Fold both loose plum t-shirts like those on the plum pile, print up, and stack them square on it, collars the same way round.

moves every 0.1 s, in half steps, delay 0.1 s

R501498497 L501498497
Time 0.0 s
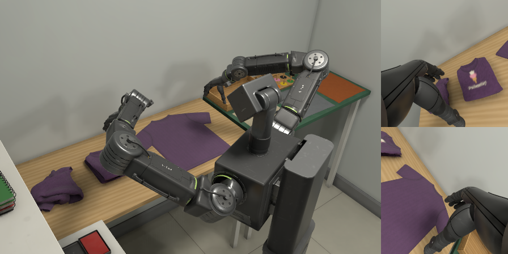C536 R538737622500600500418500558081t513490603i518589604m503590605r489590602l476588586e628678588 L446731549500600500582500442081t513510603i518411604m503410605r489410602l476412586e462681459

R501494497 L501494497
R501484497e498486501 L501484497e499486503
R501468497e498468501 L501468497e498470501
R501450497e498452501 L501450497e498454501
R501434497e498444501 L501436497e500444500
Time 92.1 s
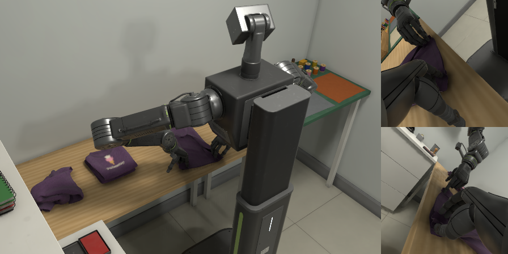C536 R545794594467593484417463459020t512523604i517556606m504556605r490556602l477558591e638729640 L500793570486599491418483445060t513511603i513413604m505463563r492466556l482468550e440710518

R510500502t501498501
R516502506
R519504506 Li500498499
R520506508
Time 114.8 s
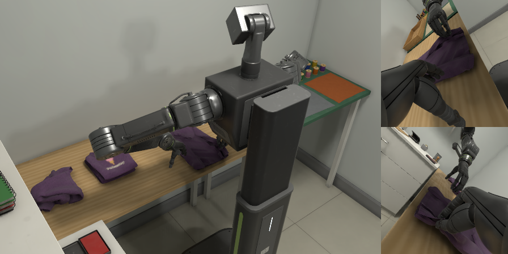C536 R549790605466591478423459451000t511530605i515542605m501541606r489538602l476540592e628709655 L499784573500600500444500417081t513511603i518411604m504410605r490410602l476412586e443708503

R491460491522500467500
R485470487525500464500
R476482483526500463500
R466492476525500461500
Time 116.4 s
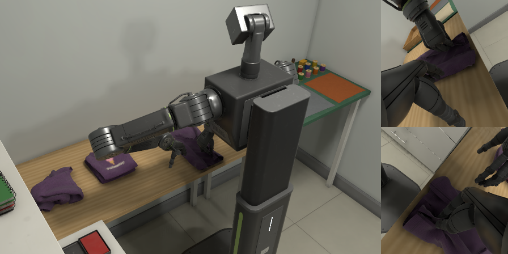C536 R534791594531593520421537451000t512530605i515542605m502540606r489538602l476540592e588728652 L499784573500600500444500417081t513511603i518411604m504410605r490410602l476412586e443708503

hold
hold
hold
hold
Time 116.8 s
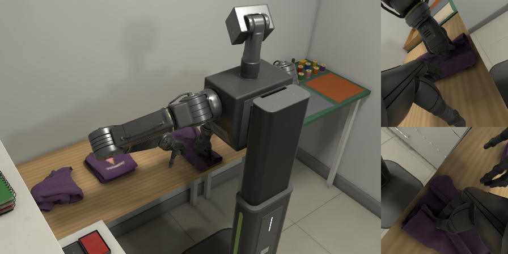C536 R532793594536591522423542452000t512530605i515542605m502540606r489538602l476540592e582728651 L499784573500600500444500417081t513511603i518411604m504410605r490410602l476412586e443708503

R502500499
R503500501
R508500503
R514500506502500499500
R520500510
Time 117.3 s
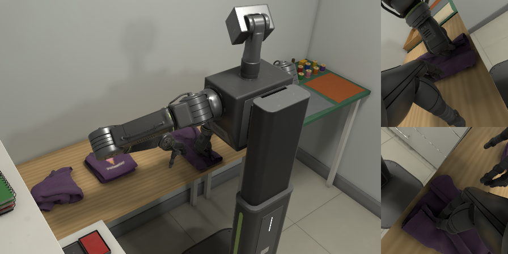C536 R532793594536591522423542452000t512530605i515542605m502540606r489538602l476540592e582728651 L499784573500600500444500417081t513511603i518411604m504410605r490410602l476412586e443708503

R523500511
R524500513
R521502512
R515500508
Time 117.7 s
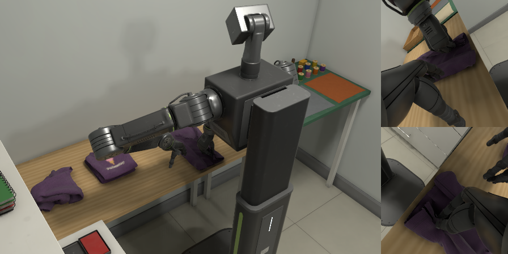C536 R536793596536591523423543452000t512530605i515542605m502540606r489538602l476540592e585727652 L499784573500600500444500417081t513511603i518411604m504410605r490410602l476412586e443708503

hold
R505500502
hold
hold
hold
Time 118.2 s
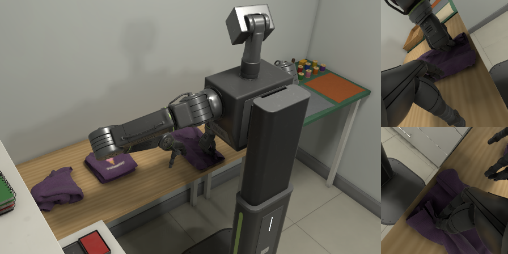C536 R537793597536590523423543452000t512530605i515542605m502540606r489538602l476540592e587727653 L499784573500600500444500417081t513511603i518411604m504410605r490410602l476412586e443708503

hold
hold
R503498501
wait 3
R502500499499500503500
R499498498498500505500t502517494i502490496m502496498r500502500l500502500
R498496496495500507500t501506498i502500499m502505499r500507500l499510501
R498496496495500509500t501504499i502502500l500506500
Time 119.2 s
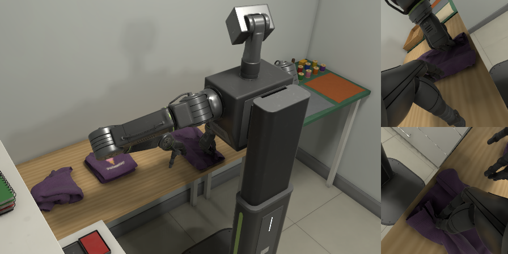C536 R537793597535591522423542452000t512530605i516542605m502540606r489538602l476540592e588726653 L499784573500600500444500417081t513511603i518411604m504410605r490410602l476412586e443708503

R501494497494500510500t500497499i500509500m501511500r500508500l500509500
R502492499494500510500t499499500i500504500m500506500r500504500l501503499
R504484500488502517500t499493500i500509499m500510500r500508500l501507500
R505476502484502526500t500498500i500503500m500502500r500504500l501503500
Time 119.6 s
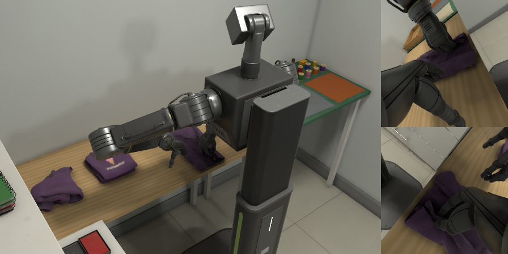C536 R536793596531593520421537451006t513530604i518548605m504549605r489547602l476549592e590726653 L499784573500600500444500417081t513511603i518411604m504410605r490410602l476412586e443708503

R509470505478504533500t500494500i500506500m500505500r500508500l500507500
R512466507478506537500t500498500i500502500m500501500r500503500l500504500
R514472511482510531500t500495500i500504500m500504500r500505500l500506500
R518480514487514524500t500498500i500501500m500501500r500502500l500502500
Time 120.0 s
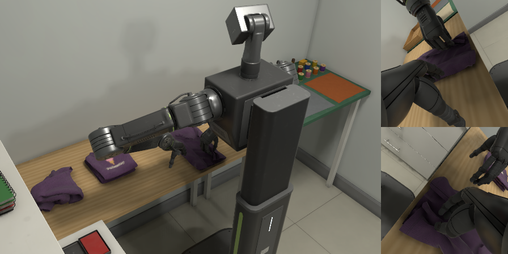C536 R537789596516598510416519449016t512525605i518554605m504554605r489554602l477555592e601725655 L499784573500600500444500417081t513511603i518411604m504410605r490410602l476412586e443708503

R522490518491518518500t500496500i500503500m500504500r500504500l500504500
R527494524495520512500m500502500r500502500l500502500
R535498530495520509500t500496500i500503500m500503500r500503500l500503500
R541498534497520508500t500498500
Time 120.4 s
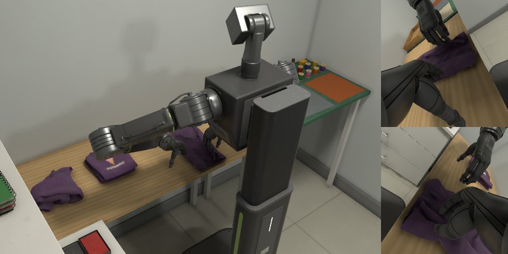C536 R539786598506600503411507455021t512523605i518556605m504556605r489557602l477559592e614723654 L499784573500600500444500417081t513511603i518411604m504410605r490410602l476412586e443708503

R544498536496518506500t500497500i500503500m500502500r500503500l500502500
R547498537498518505500m500502500l500502500
R547498537498516505500m500502500
R544500536498516505500
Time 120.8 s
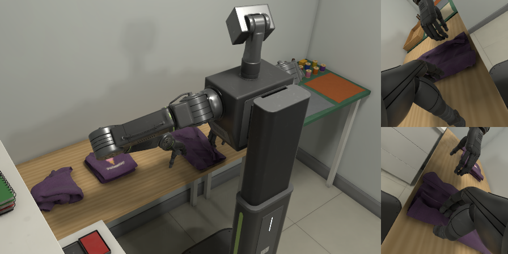C536 R546786605502600501406502465028t512519604i518560605m504559605r489560602l477561592e626720652 L499784573500600500444500417081t513511603i518411604m504410605r490410602l476412586e443708503

R534500528
hold
hold
hold
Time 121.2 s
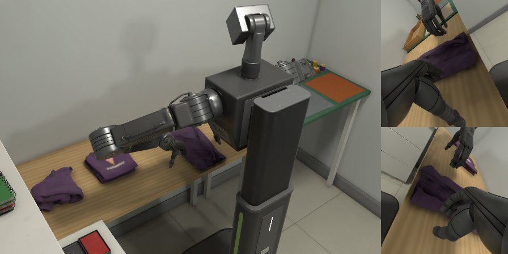C536 R551786609499600500404499472029t512519604i518560605m503561605r489561602l477562592e635716649 L499784573500600500444500417081t513511603i518411604m504410605r490410602l476412586e443708503

hold
B499500500
B490500500
B475500500
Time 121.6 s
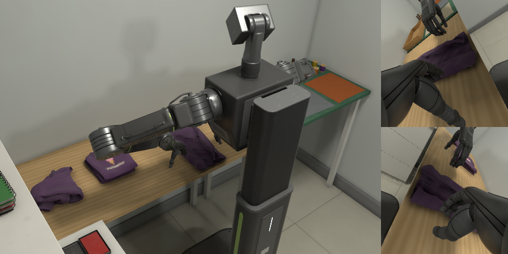C536 R551786610499600500404499472029t512519604i518560605m503561605r489561602l477562592e636716649 L499784573500600500444500417081t513511603i518411604m504410605r490410602l476412586e443708503

B462500500
B459500500
B466500501
B482500501
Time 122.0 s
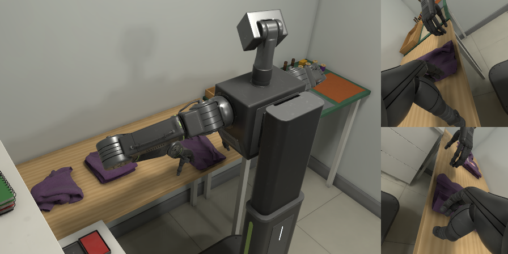C536 R560786598499600500404499472029t512519604i518560605m503561605r489561602l477562592e644716638 L507784562500600500444500417081t513511603i518411604m504410605r490410602l476412586e451708491

hold
hold
hold
hold
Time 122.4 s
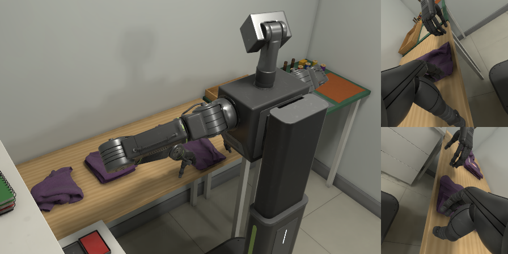C536 R561786596500600500404500472029t512519604i518560605m503561605r489561602l477562592e646716635 L509785559500600500444500417081t513511603i518411604m504410605r490410602l476412586e453708488

hold
hold
hold
hold
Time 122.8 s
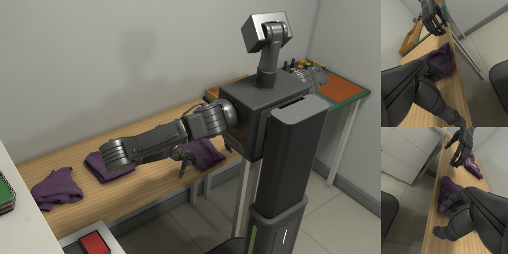C536 R562786595499600500404499472029t512519604i518560605m503561605r489561602l477562592e646716635 L509784558500600500444500417081t513511603i518411604m504410605r490410602l476412586e453708488

hold
hold
hold
hold
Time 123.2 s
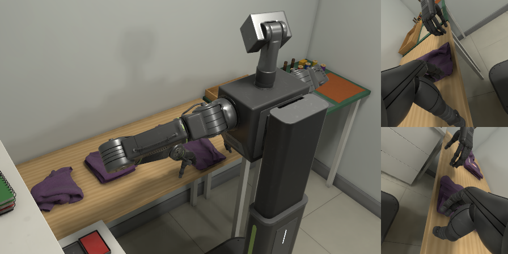C536 R562786595499600500404499472029t512519604i518560605m503561605r489561602l477562592e646716635 L509784559500600500444500417081t513511603i518411604m504410605r490410602l476412586e453708488

hold
R499500498500506504500t500498500i500502500m500501500r500501500l500502500 L508500503504494498500t500498501i500501501m500502500r500501500l500501501
R498500496500512509500t500497500i500503500m500502500r500503500l500503500 L517500503510488497500i500503501m500503500r500502500l500502501
R499498494500520513500 L525500506513480496500t500495502i500506502m500502501r500504500l500503502
R498498492499522516500m500502500 L528500507517478494500t500483503i500513502m500505501r500505500l500504502
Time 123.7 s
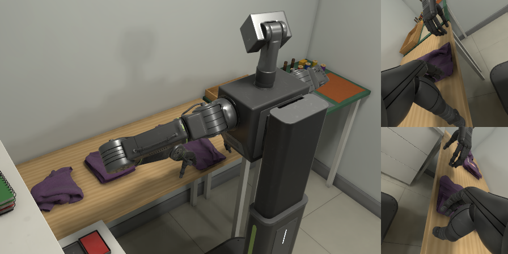C536 R561786595498600500403498474032t512517604i518562605m503561605r489562602l477564592e647716634 L510784559500600501446501416081t513510604i518412605m504412605r490411602l476413586e453709488

R496498493498526519500t501498500i500502500m500502500r500502500l500502500 L529500510517474494500t499496500i500503500m500504500r500503500l500501501
R493500495499526521500t501498500m500503500r500502500l500502500 L529502510519474493500t500490502i500504501r500505500l501504502
R493500495499528521500t500497500i500503500m500503500r500503500l500503500 L528504513519472493500t500505498i500497499m500500499r500501500l500499500
R490502494500530522500 L527504514522470494500t500500499i500503499m500505500r500504500l500503501
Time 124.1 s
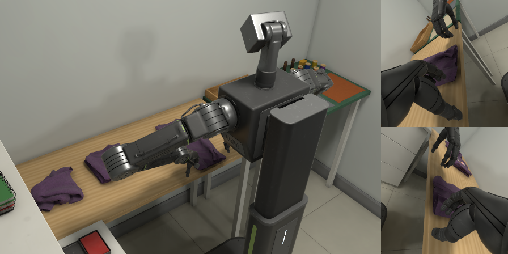C536 R561786594489599500401489487036t513515604i518564605m503564605r489565602l477566592e651719630 L514785561503599510458510410069t513500605i518420606m504417605r490416602l476416588e456714485

R489502492500532522500t500497500i500503500m500502500r500503500l500503500 L528506515522470494500i500501499r500504500l500504502
R489502492500532522500m500502500 L526506516523468493500t500498499i500503499m500505500l500505502
R488502493500532522500t500497500i500503500m500503500r500503500l500503500 L524506517522468491500t500496500i500504500m500505500r500504500l500504502
R488502493500530522500 L522508518522468491500t500495500i500505500m500505500r500504500l500504501
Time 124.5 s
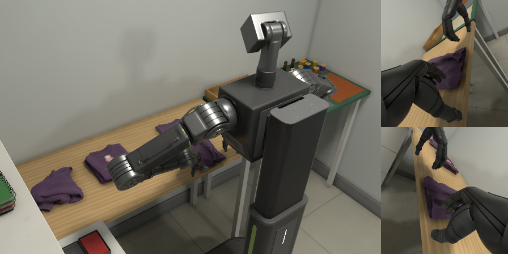C536 R558786593478597502403478503042t513512604i518567605m503567605r489568602l477569592e654724624 L519785564504598522473522406066t513500605i518422605m504421605r490421602l477421590e460721483

R488504493501528524500t500497500i500502500m500502500r500502500l500502500 L520512517523472493500t500495500i500504500m500505500r500504500
R488510493502526523500i500502500m500502500r500502500 L518518518522474496500t500489500i500506500m500502500r500505500l500503501
R486522494504524522500 L515526517521478498500t501476497i500513499m500506499l500501500
R484534494503520521500t500499500l500501500 L513534518521480498500t500499500i500501500m500501500r500503500l500502500e540550500
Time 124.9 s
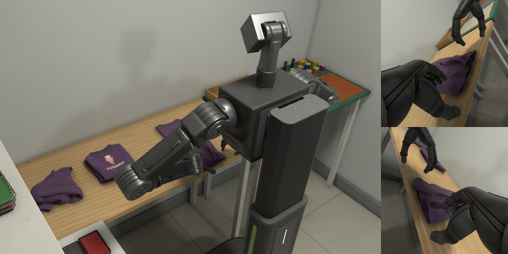C536 R556787593467594507408466518047t512509605i518569605m503569605r489570602l476572592e656730618 L522787567504594534490534407054t513494605i518428605m504426605r490426602l477425592e466730481

R484544494505518520500t500499500e490546461 L511540517520482499500i500498500m500502500
R487546495504516518500 L510542515518484500500
R490534494 L507532510513488500500
hold
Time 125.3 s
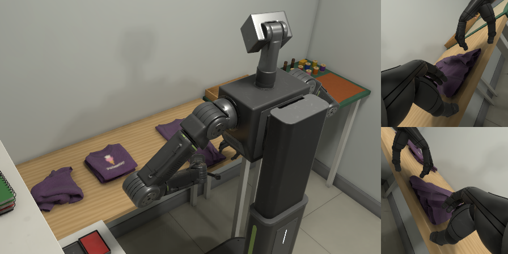C536 R553793592458590513414456527049t512508605i518570605m503570605r489571602l476573592e655737611 L523793570500590544499544410049t513491605i518430605m504429605r490428602l477427592e472737481

hold
hold
hold
hold
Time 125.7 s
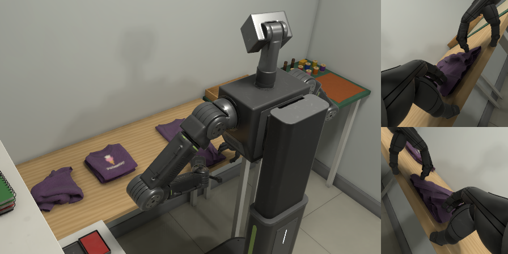C536 R552795592456588515416453529050t512508605i518570605m503570605r489571602l476573592e654739609 L524795571499588547502547412050t513492605i518429605m504429605r490428602l477427592e474739481

hold
hold
L499500498
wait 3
R500504500 L500504500
R500510500 L500508500
R500514500 L500512500
R500514500503500501500 L502514499
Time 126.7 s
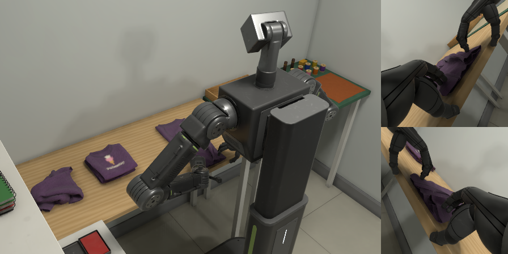C536 R552796592456588515416453528050t512508605i518570605m503570605r489571602l476573592e654739609 L523796571499588547502547412050t513492605i518429605m504429605r490428602l477427592e474739481

R500514500 L502516499
R499514498 L502514499
L501510497500502500500
R502506499
